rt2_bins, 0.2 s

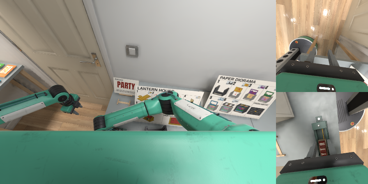R 287 162 47, 6 -17 -98, -98 17 -9, 36. L 397 403 143, -1 0 -100, 98 -18 -1, 42. Base. Head 0 58. Camera 123 4 812, 53 0 -85, 0 -100 0

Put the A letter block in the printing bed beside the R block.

0 128 128 128 128 128 128 172 128 128 128 128 128 128 158 128 128 128 128 128
